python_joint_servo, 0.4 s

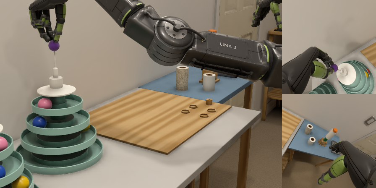R joints 94 63 -56 106 -103 98 -142, 473 -320 295, 0 0 -100, 100 0 0, 96, tips 15 -12 123, 21 106 124, 4 106 125, -13 107 122, -28 104 102. L joints 110 60 -65 45 67 -89 -2, 523 599 344, 3 0 -100, -95 -30 -2, 5, tips 16 -36 125, 24 -56 125, 7 -56 125, -10 -41 66, -22 -40 59. Torso joints 318. Base. Camera -483 1141 543, 73 -62 -30, -65 -76 1
right.servo_j([1.638, 1.096, -0.979, 1.846, -1.798, 1.702, -2.483])
right.gripper.move(0.096)
right.move_thumb(0.015, -0.012, 0.123)
right.move_index(0.021, 0.106, 0.124)
right.move_middle(0.004, 0.106, 0.125)
right.move_ring(-0.013, 0.107, 0.122)
right.move_little(-0.028, 0.104, 0.102)
left.servo_j([1.927, 1.048, -1.133, 0.792, 1.173, -1.550, -0.043])
left.gripper.move(0.005)
left.move_thumb(0.016, -0.036, 0.125)
left.move_index(0.024, -0.056, 0.125)
left.move_middle(0.007, -0.056, 0.125)
left.move_ring(-0.010, -0.041, 0.066)
left.move_little(-0.022, -0.040, 0.059)
torso.move(0.318)
base.move(0.000, 0.000, 0.000)

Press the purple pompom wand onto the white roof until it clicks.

right.servo_j([1.642, 1.084, -0.982, 1.838, -1.802, 1.706, -2.482])
left.servo_j([1.884, 1.063, -1.138, 0.799, 1.186, -1.535, -0.039])
left.gripper.move(0.003)
left.move_thumb(0.013, -0.039, 0.124)
left.move_middle(0.007, -0.058, 0.127)
left.move_little(-0.021, -0.040, 0.059)
